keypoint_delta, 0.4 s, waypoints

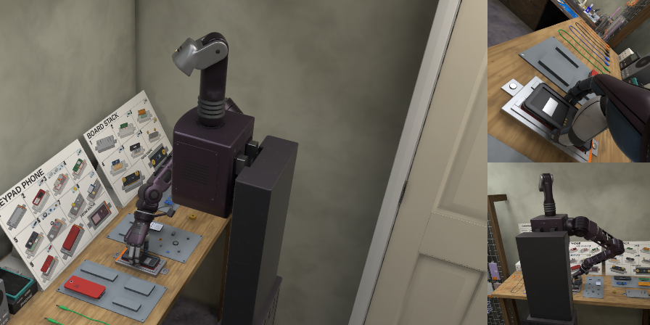R -215 1198 1315, 4 100 -4, -34 -2 -94, 47, tips 13 10 104, 20 69 105, 6 71 105, -8 33 50, -18 33 45. Base. Camera 2077, 5 53 85, 100 -9 0

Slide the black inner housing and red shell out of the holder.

R500495500494499484506500516t500511499i500492499m500494499r500501497l500501499 B500500500
